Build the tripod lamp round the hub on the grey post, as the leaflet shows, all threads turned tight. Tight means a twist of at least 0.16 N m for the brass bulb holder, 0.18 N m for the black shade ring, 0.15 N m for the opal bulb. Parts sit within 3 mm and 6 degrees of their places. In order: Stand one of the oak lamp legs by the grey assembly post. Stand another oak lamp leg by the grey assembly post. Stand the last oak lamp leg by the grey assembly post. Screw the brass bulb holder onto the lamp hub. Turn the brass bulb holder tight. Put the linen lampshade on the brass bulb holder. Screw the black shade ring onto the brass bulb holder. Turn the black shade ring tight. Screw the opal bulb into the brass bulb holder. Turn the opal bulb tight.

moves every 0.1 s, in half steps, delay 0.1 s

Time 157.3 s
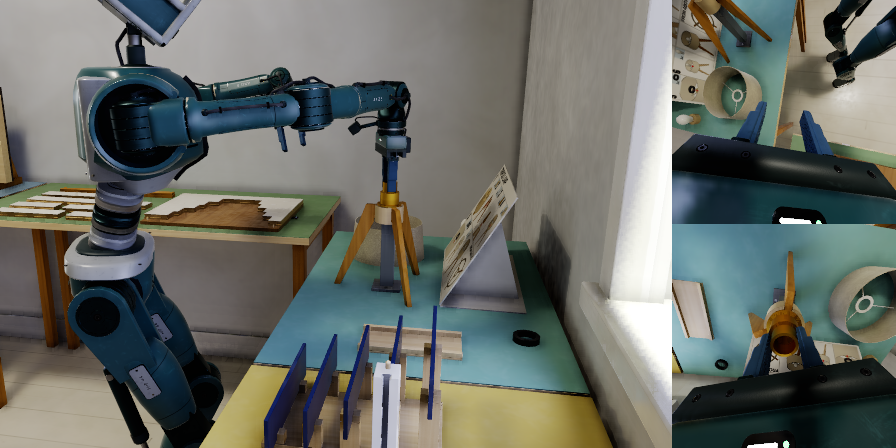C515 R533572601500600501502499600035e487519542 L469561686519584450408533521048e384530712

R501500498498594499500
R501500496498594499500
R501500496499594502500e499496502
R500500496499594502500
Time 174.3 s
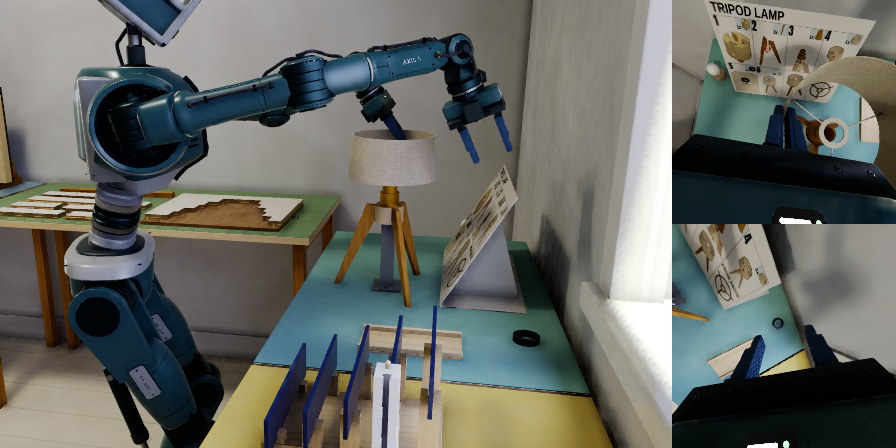C515 R579544548543590504586460468056e487508518 L541549625558581494475510404005e456532673

L500514500
hold
hold
hold
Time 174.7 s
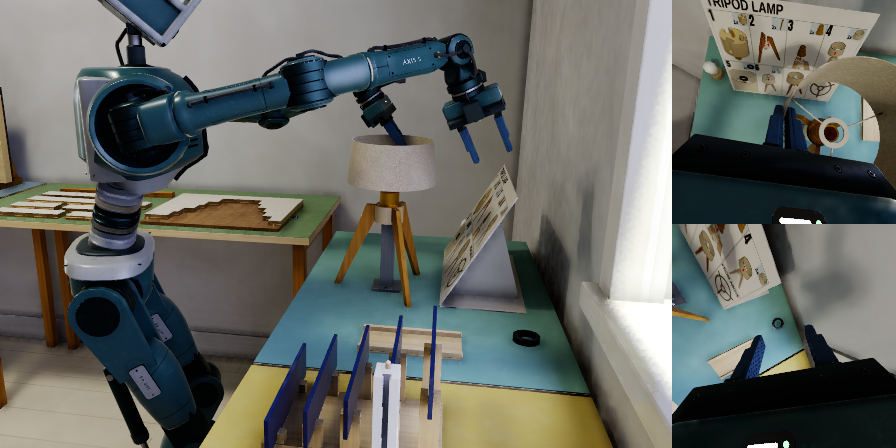C515 R579544548543590504586460468056e488508518 L541551625557582493474510404005e455534673

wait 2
L496502499
L493506497499498497500
L494512500
L498514499
L500512500
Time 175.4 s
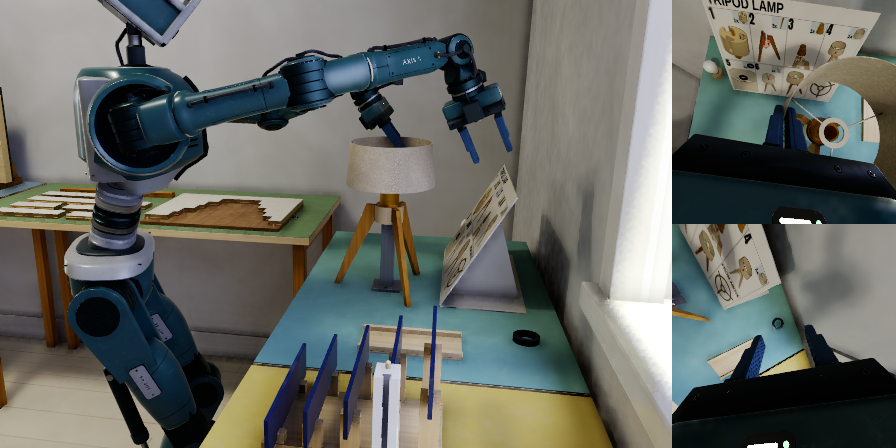C515 R579544548543590504586460468056e487508518 L540553625558581493475510404005e454535674

L500512500
L500514500
L500514500
hold
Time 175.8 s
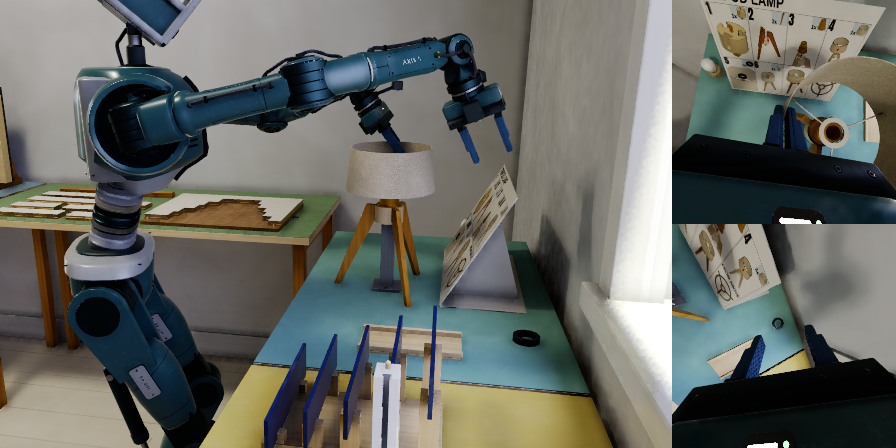C515 R579544548543590504586460468056e488508518 L540556625558581493475510404005e454536674

hold
hold
hold
L500508500
L500518500
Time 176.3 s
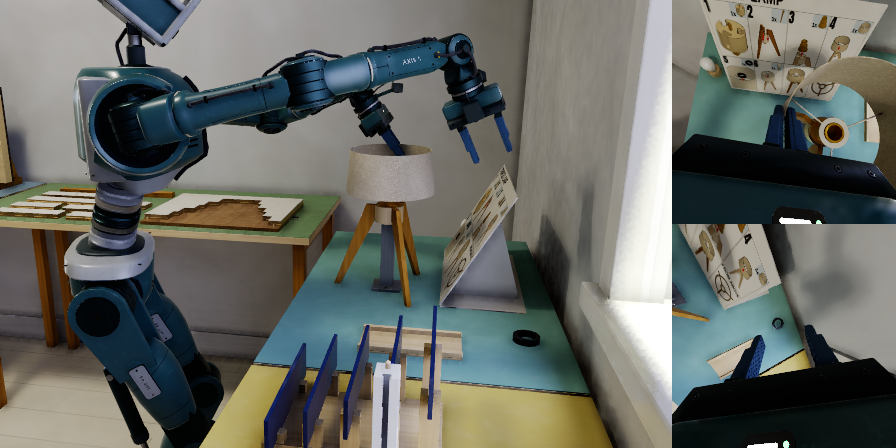C515 R579544548543590504586460468056e487508518 L540557625558581493475510404005e454537675

L498520499
L498516499
L500512500
L500510500
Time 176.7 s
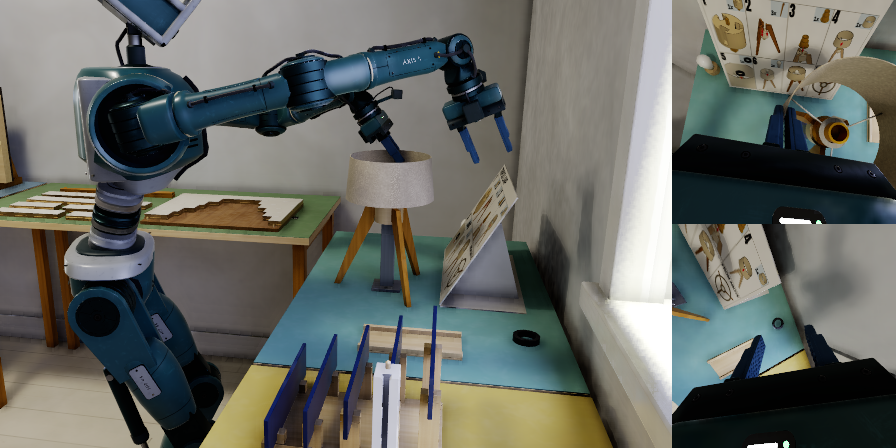C515 R579544548543590504586460468056e487508518 L540561625558581493475510404005e453539675

hold
hold
hold
L500500500500500500533
hold
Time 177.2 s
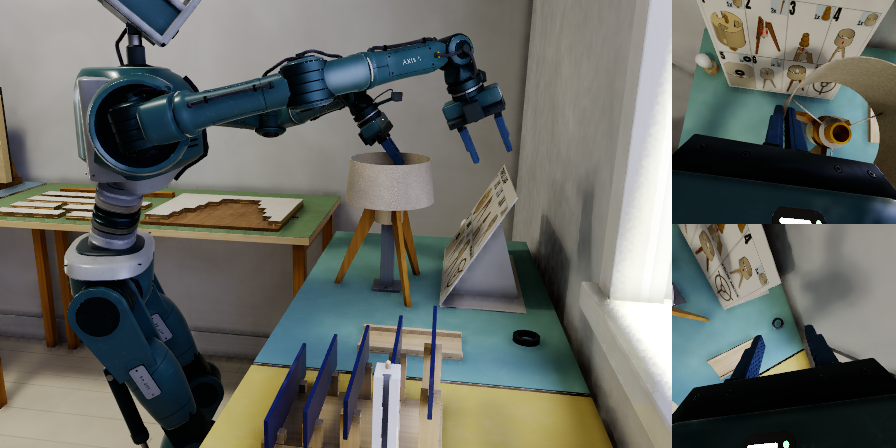C515 R579544548543590504586460468056e488508518 L540562625558581493475510404005e453540675

hold
hold
hold
hold
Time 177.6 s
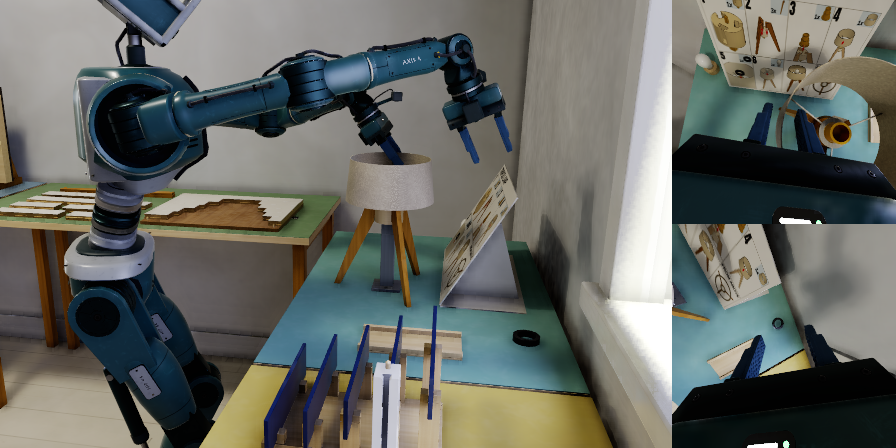C515 R579544548543590504586460468056e488508518 L540562625558581493475510404036e453540675

L496494500
L487482501
L475464504
L464448504
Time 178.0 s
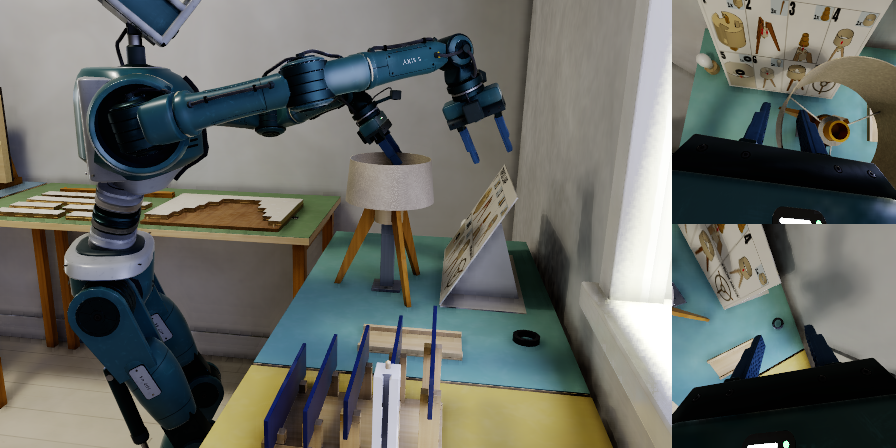C515 R579544548543590504586460468056e488508518 L538559625558581493475510404038e452538677

L459436523500496500500
L463428554501490498500
L467434582501486498500
L476448604503484499500
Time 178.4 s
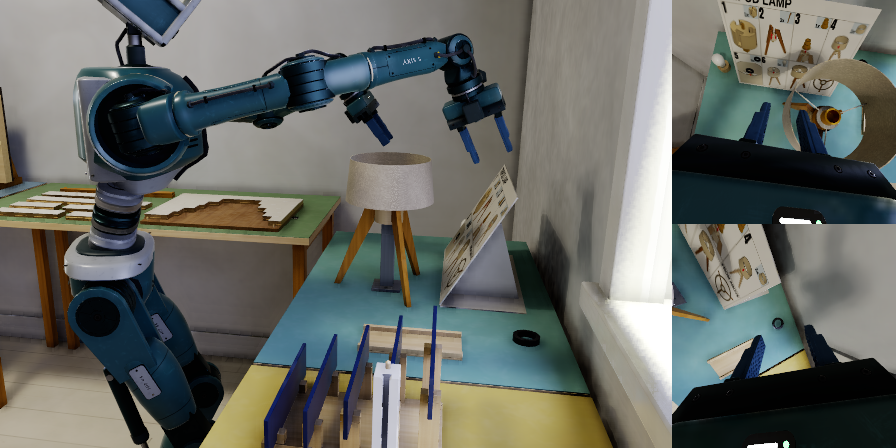C515 R579544548543590504586460468056e488508518 L531547631559580496479511403038e449533682

L483464615503480497500
L484476618503480497500
L488488607503482499500
L499500589503484499500
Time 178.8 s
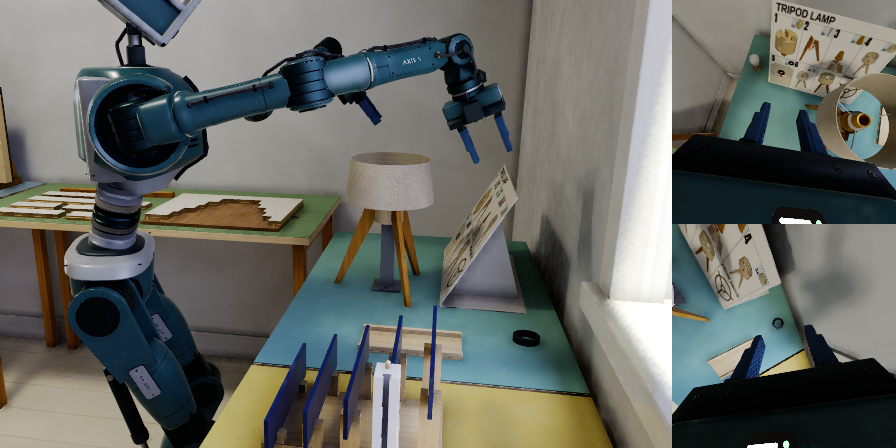C515 R579544548543590504586460468056e488508518 L526538655561579506492513401038e440530692

L509510563503488499500
L513518535503494499500
L512516513
hold
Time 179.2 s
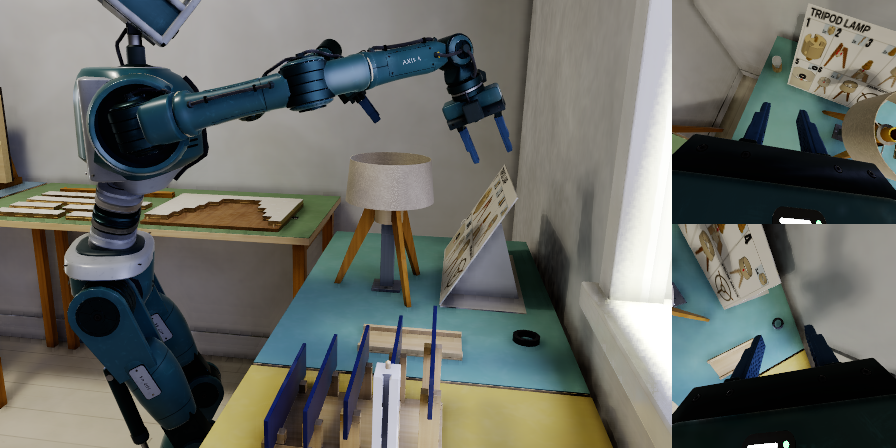C515 R579544548543590504586460468056e488508518 L527539670561578512501514401038e436531696

hold
hold
L500500500
R500502500 L500502500
R500510500e499508497 L500512500e501510498
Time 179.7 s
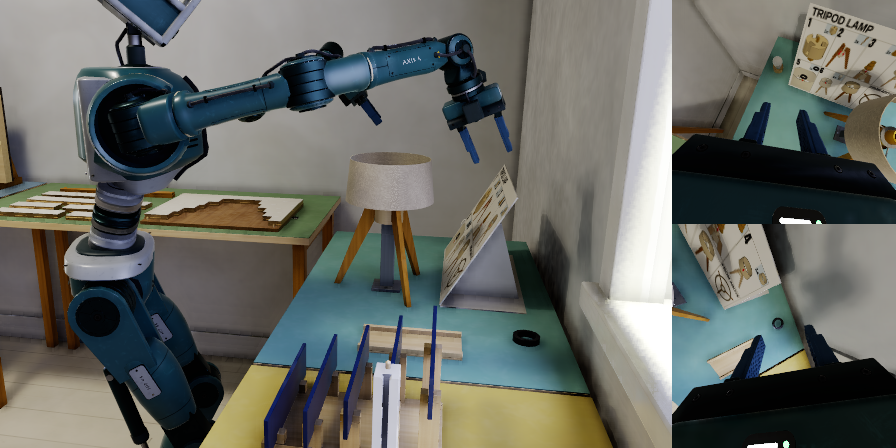C515 R579544548543590504586460468056e488508518 L528540670561578512501515401038e436531696

R500526500e499524497 L500526500e501526498
R502540501e499538497 L500538500e502538501
R502542501e499540497 L502542501e499538502
R500534500e499534497 L500534500e500532500
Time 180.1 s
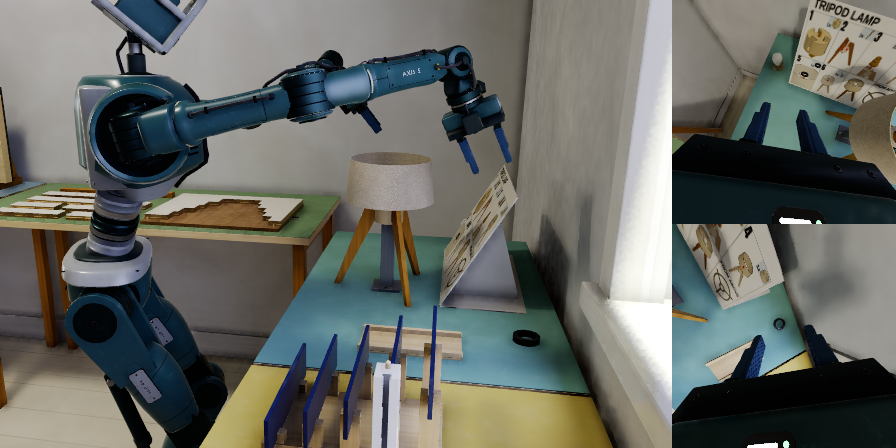C515 R579550548543590504586460468056e488513517 L528547670561578512501515401038e436536696

R498520499e497524501 L500518500e503524499
Re497510503
L500500500
hold
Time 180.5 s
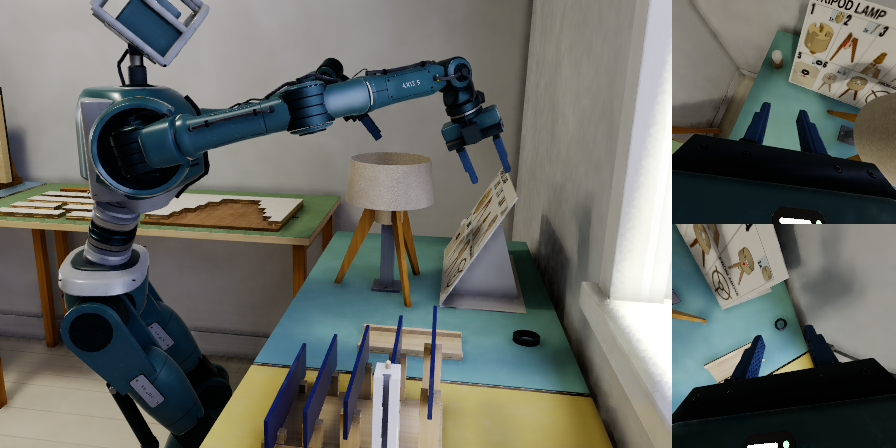C515 R579554548543590504586460468056e487518518 L528550670561578512501515401038e436541696

hold
hold
B502499505
B508498517
B516497532
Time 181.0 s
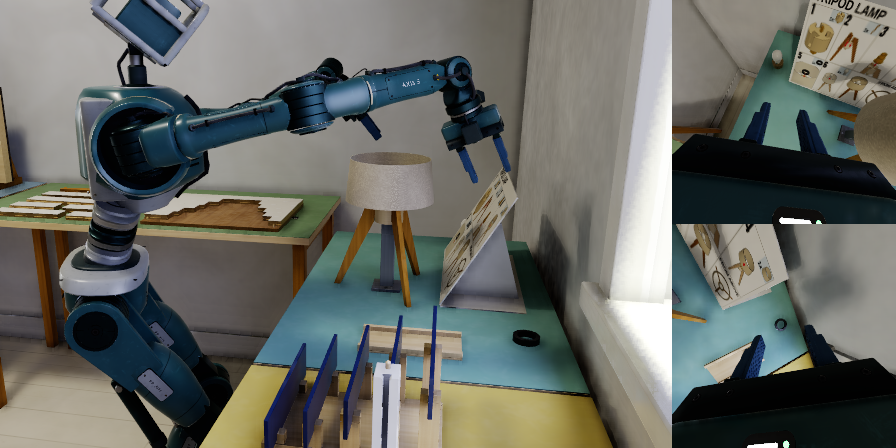C515 R579553549543590504586460469056e488518518 L528550671561578513502515401038e435541696

R503502503500500500500 B524495547
B529494559
B532494566
B533494568
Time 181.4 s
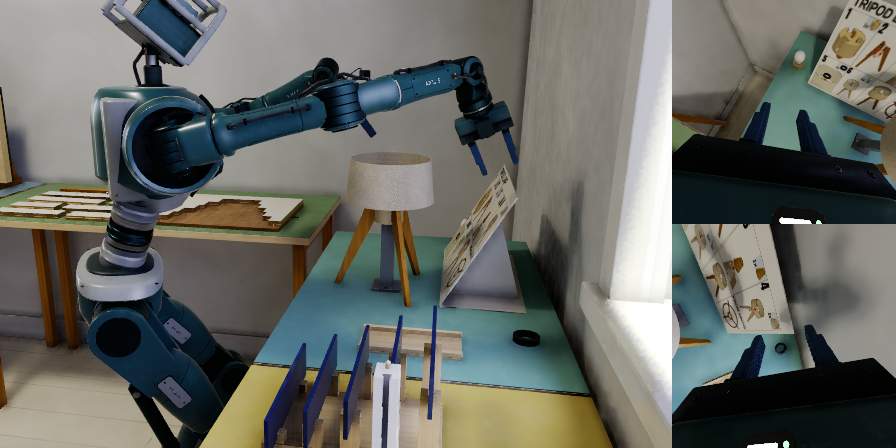C515 R591554575542590510590460481056e505518532 L524550689559578521515515402038e429541701

B532494565
B529495559
B524495549
B517496536
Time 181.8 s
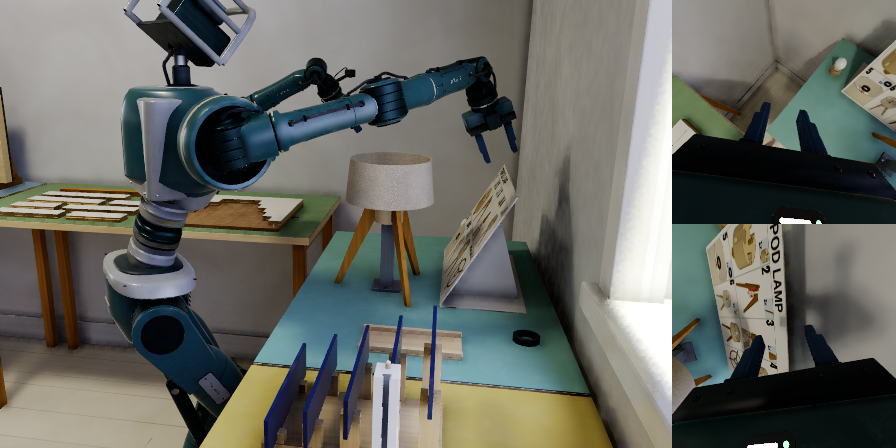C515 R602554621539590519592460501056e528518562 L512551717553578533536515408038e415541709

B509498520
hold
hold
hold
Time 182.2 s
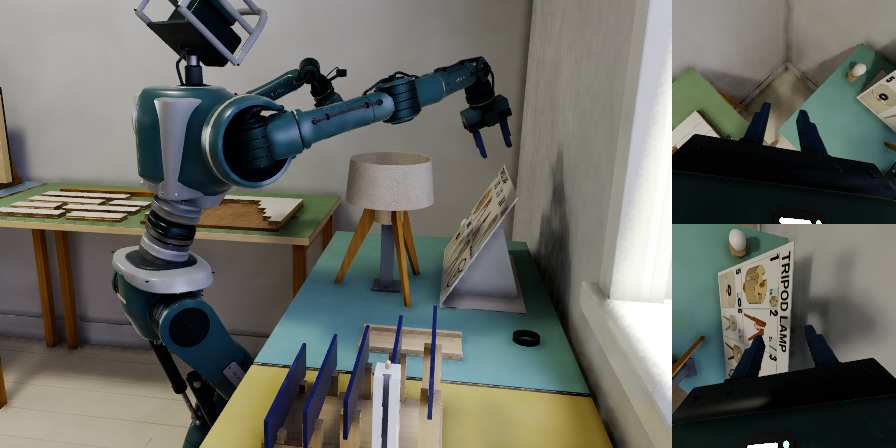C515 R603554632538590521592460505056e531518568 L508551724551578535540514410038e412542710

hold
hold
hold
hold
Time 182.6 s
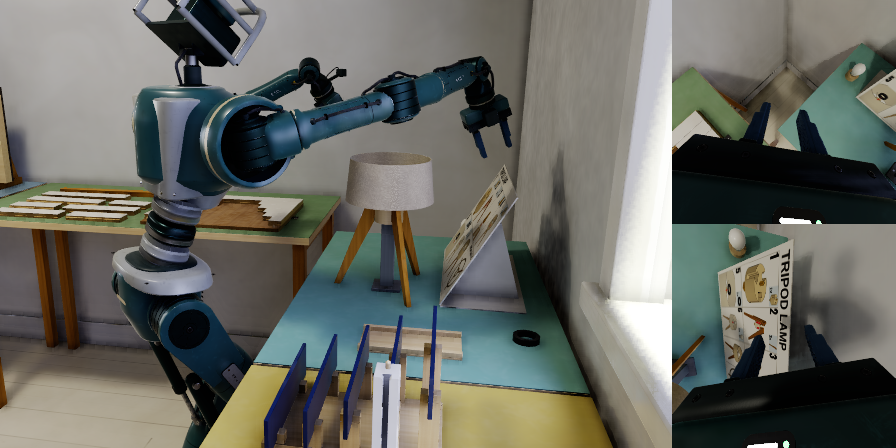C515 R603554631538590521592460505056e531518567 L508550723551578536540515410038e413541710

R502492488498496499516
R507482475494492498500
R510476455490484498500
R513478437485478499500
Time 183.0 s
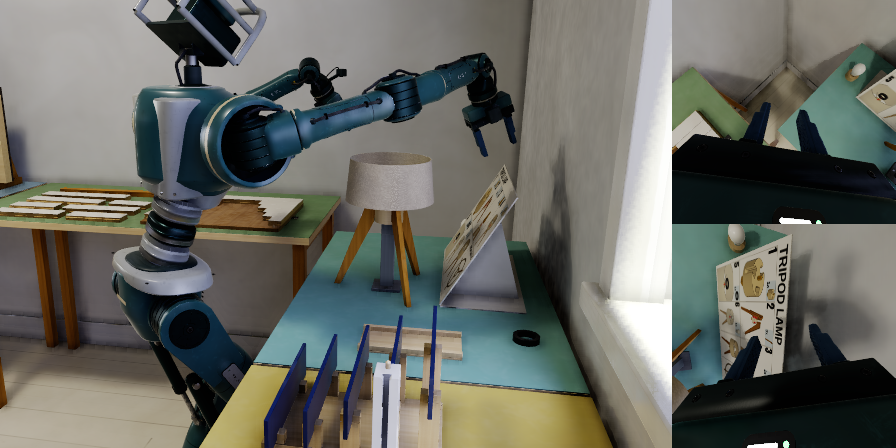C515 R604550626538591520591460513072e532516563 L508550723551578536540515410038e413541710

R516480412482472497500
R516484395478466496500
R516494384478464496500e511494412
R512506383477464498500e506500410
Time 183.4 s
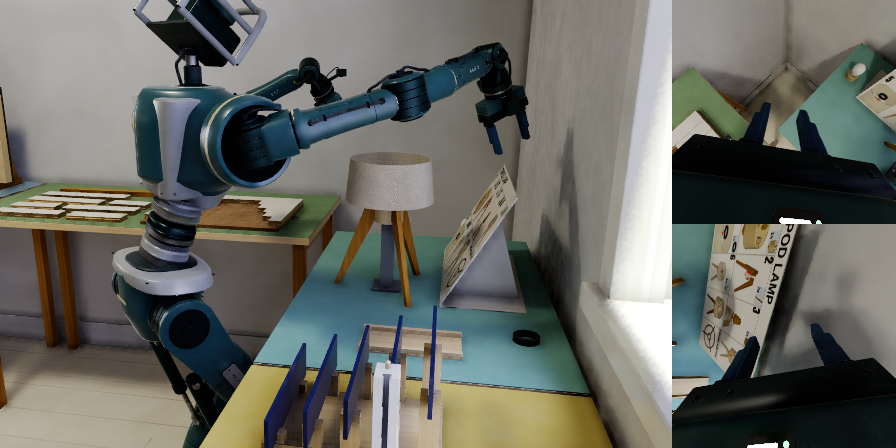C515 R607547607536592515584461537072e534515552 L508550723551578536540515410038e413541710

R508518381479464499500e503508407
R505528384478464500500e497514411
R501540387480466501500e495520417
R499550393483466504500e491524422
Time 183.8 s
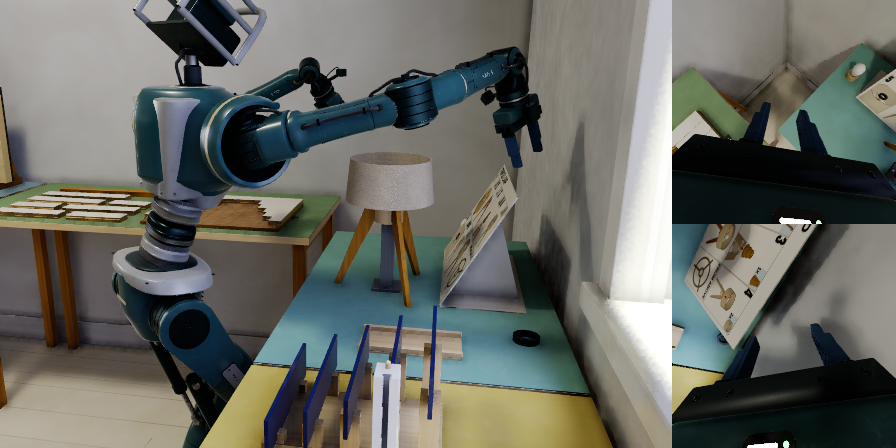C515 R608552581533594510570468564072e534517532 L508550723551578536540515410038e413541710

R496560396485468507500
R492568401485468507500
R489576408486470508500
R488582417488470510500
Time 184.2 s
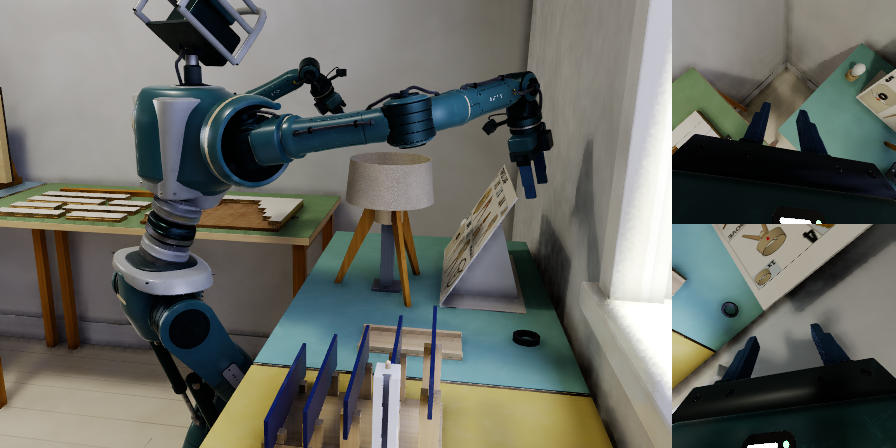C515 R606568556526596506550481584072e531525512 L508550723551578536540515410038e413541710

R488588423489472513500
R484594428491474514500
R484600434492474516500
R482602440492474516500e497524490
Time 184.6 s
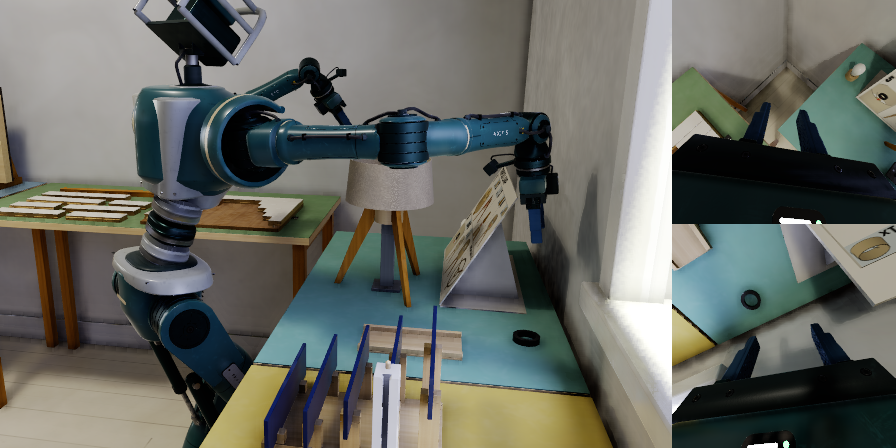C515 R602589540515599503532492594072e528532505 L508550723551578536540515410038e413541710

R483602449494478515500e501520498
R484598456494480515500
R487586467495484513500
R489570477498488510500
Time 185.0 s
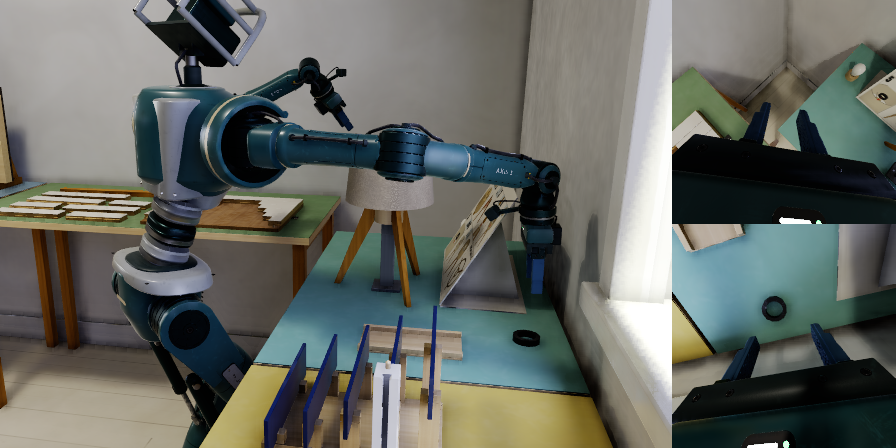C515 R599610530503600501518499598072e529538506 L508550723551578536540515410038e413542710

R492550486500494506500
R496534494499498504500
R498516499
R500504500
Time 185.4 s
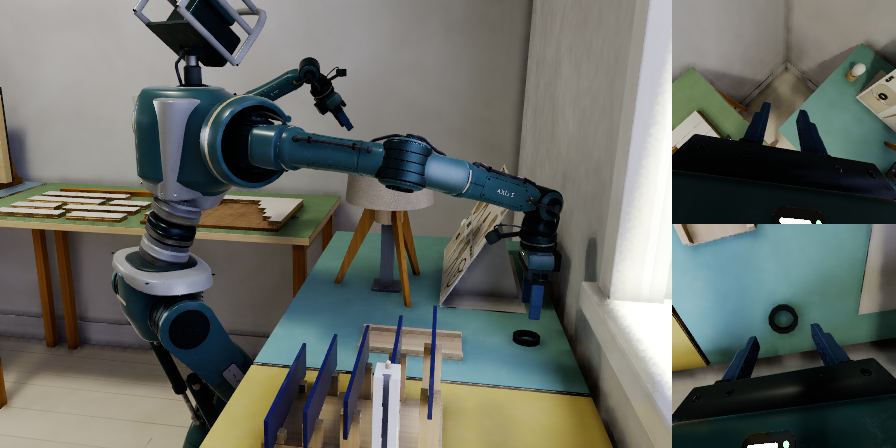C515 R598618529500600500515500599072e530541508 L508550723551578536540515410038e413542710

hold
R500500500
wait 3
R500510500500508500500
R500520500500516500500
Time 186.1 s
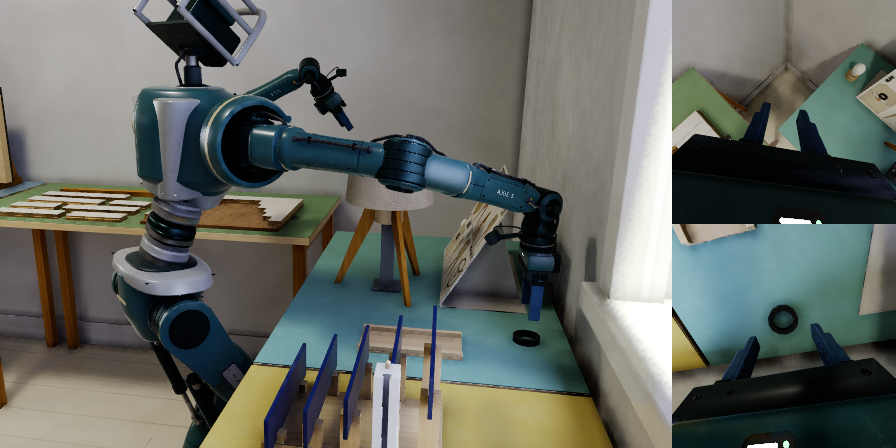C515 R598619528500600500517500598072e530542508 L508550723551578536540515410038e413542710

R498534499500524500500
R498542499500530500500
R498544499500522500500
R500542500500510500500
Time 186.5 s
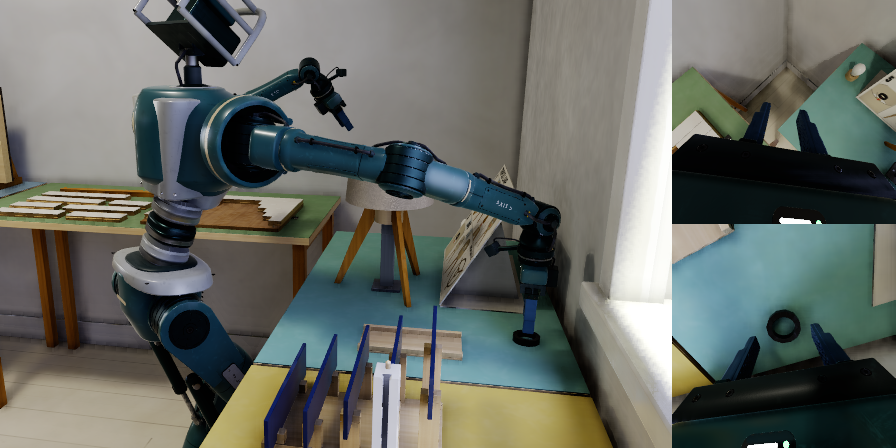C515 R598626528500600500534500594072e530544509 L508550723551578536540515410038e413542710

R500536500
R500526500
R500514500
hold
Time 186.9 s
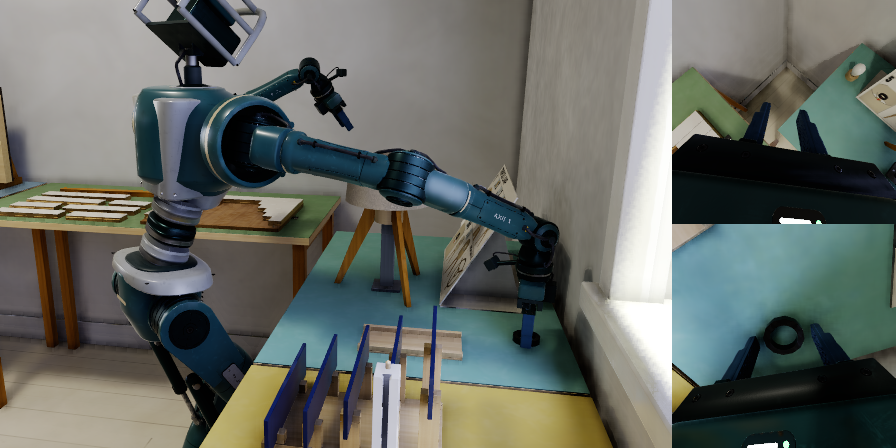C515 R598633528500600500536500593072e531548512 L508550723551578536540515410038e413542710

hold
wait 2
R500500500500500500470
hold
hold
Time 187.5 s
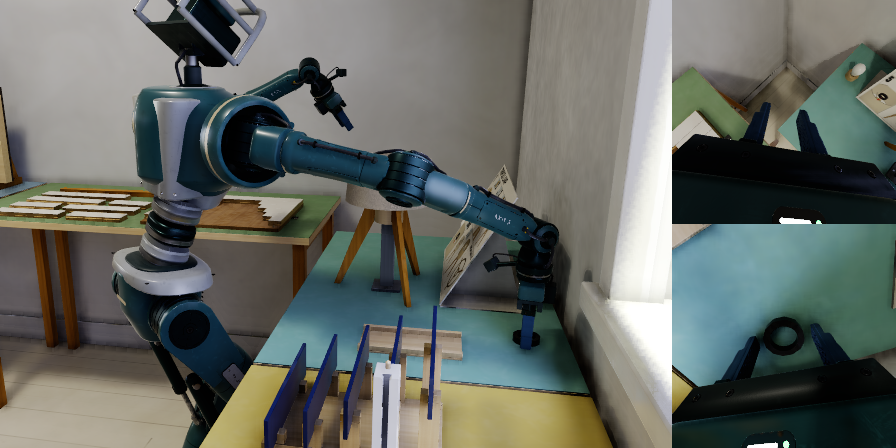C515 R598633528500600500536500593066e531548512 L508550723551578536540515410038e413542710

hold
hold
hold
R500492500
